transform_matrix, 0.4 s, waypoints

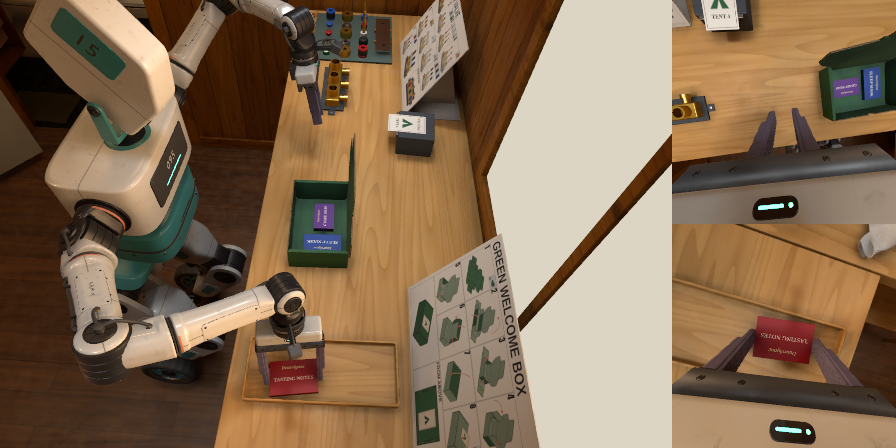R 493 -397 23, 6 -27 -96, -98 -20 0, 104. L 461 261 183, 18 -7 -98, 7 -99 9, 30. Base. Camera 595 -702 1029, -4 58 -81, 99 11 2
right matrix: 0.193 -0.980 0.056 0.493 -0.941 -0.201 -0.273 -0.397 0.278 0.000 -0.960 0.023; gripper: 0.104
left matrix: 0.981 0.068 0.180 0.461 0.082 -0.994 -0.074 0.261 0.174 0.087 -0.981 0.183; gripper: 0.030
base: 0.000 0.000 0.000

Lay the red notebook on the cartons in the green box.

right matrix: 0.266 -0.961 0.078 0.494 -0.923 -0.277 -0.267 -0.380 0.278 -0.001 -0.961 0.074; gripper: 0.094
left matrix: 0.981 0.067 0.183 0.461 0.081 -0.994 -0.071 0.260 0.177 0.085 -0.981 0.182
